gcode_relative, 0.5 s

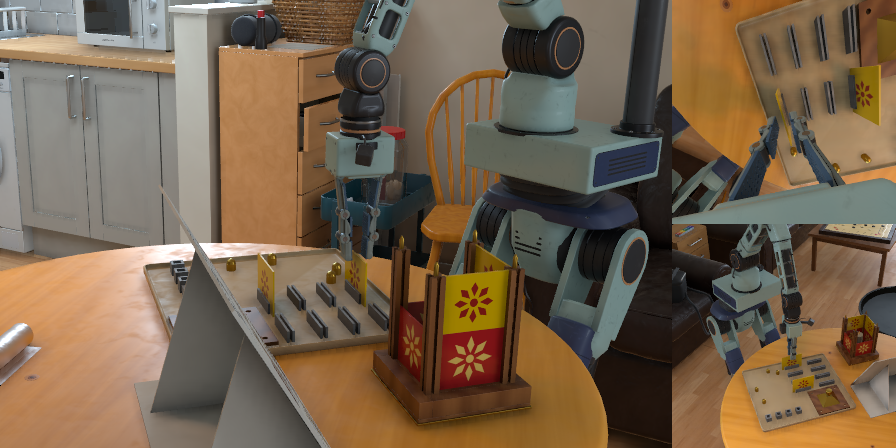R 417 -44 93, 0 0 -100, 93 -38 0, 22. Base. Camera 1332 952 535, -63 -72 -29, -76 65 2

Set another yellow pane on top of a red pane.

G91 G1 X-0.1 Y0.2 Z-12.9
